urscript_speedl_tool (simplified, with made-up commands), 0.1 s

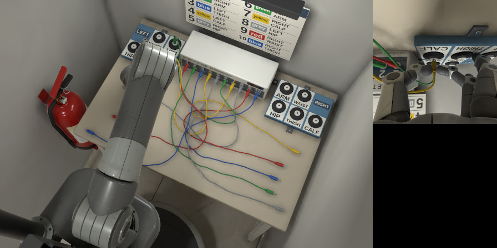R -130 1414 833, 28 67 69, -90 -6 43, 7, tips 0 -17 159, 30 95 176, 0 13 161, -30 95 176. Base. Camera 1470, -3 93 36, 100 3 0

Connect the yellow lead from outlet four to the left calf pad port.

speedl(in_tool([-0.020, 0.003, 0.011, -0.11, 0.13, 0.13]), a=5)
rq_move(226)
set_thumb([0.000, -0.010, 0.000])
set_index([0.000, 0.092, -0.052])
set_middle([0.000, 0.039, 0.000])
set_ring([0.000, 0.115, -0.055])
set_base([0.000, 0.000, 0.00])
